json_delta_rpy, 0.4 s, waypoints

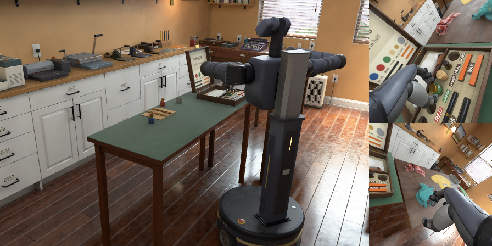R 520 -399 983, 17 -3 -98, 97 -16 18, 39, tips 15 20 124, 24 74 126, 7 74 125, -10 40 66, -21 39 59. L 617 -80 851, 1 0 -100, -100 0 -1, 37, tips 15 -21 125, 24 -72 125, 6 -73 125, -10 -40 66, -21 -39 60. Base. Camera -1413 1160 1510, 85 -37 -37, -39 -92 3

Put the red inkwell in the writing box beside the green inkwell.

{"right": {"position": {"x": -0.3, "y": 0.2, "z": 0.0}, "thumb": {"thumb_x": 0.1, "thumb_y": -0.1, "thumb_z": 0.0}, "index": {"index_x": 0.0, "index_y": -0.4, "index_z": 0.0}, "middle": {"middle_x": 0.0, "middle_y": -0.4, "middle_z": -0.1}, "ring": {"ring_x": -0.1, "ring_y": 0.0, "ring_z": -0.1}, "little": {"little_x": -0.1, "little_y": 0.2, "little_z": -0.6}}, "left": {"position": {"x": -2.5, "y": 4.6, "z": 27.3}, "rotation": {"roll": 0.0, "pitch": 0.0, "yaw": 0.5}, "thumb": {"thumb_x": 0.2, "thumb_y": 0.3, "thumb_z": 0.0}, "index": {"index_x": 0.0, "index_y": -1.0, "index_z": 0.0}, "middle": {"middle_x": 0.0, "middle_y": 0.5, "middle_z": -0.1}, "ring": {"ring_x": -0.1, "ring_y": -0.2, "ring_z": -0.4}, "little": {"little_x": 0.3, "little_y": 0.0, "little_z": -0.5}}}
